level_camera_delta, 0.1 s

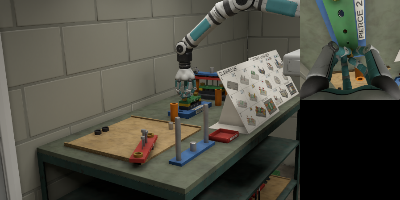R 166 450 1917, 1 100 1, -15 1 -99, 18, tips 0 -8 139, 12 7 140, -12 21 139, -18 -4 139, -9 -11 142. Base. Camera 544, -1 23 97, 100 4 0

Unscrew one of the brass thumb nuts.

R493501494499449502512t500523480i465501464m497458463r534482463l534524459 B500500500
